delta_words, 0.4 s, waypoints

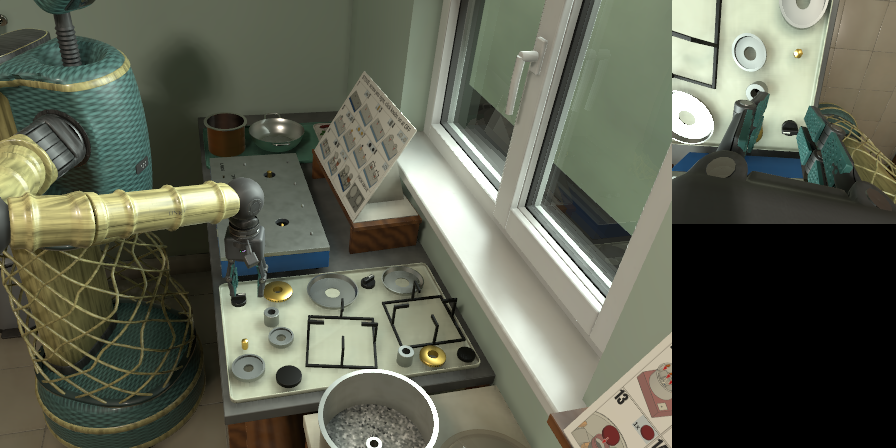R -153 882 1017, 1 100 1, -100 1 0, 49. Base. Camera 1006, 3 57 82, 100 -5 0

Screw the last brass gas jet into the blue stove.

R right 1 down 37 near 80 tipnear 1 ccw 15 B500500500
